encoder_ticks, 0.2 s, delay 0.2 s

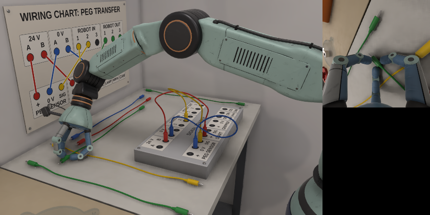R joints 10 60 52 39 70 66, 647 26 7, 3 58 -82, -4 -82 -58, 21, tips 0 -19 132, 17 9 132, -16 8 132. Torso joints 255. Base. Camera 139 612 436, 33 -87 -36, -94 -35 -1
2163,2725,2637,2495,2844,2794,21,0,-19,132,17,9,132,-16,8,132,255,0,0,2048

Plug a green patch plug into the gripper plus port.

2163,2731,2633,2497,2841,2792,12,0,-14,132,13,7,132,-12,7,132,255,0,0,2048
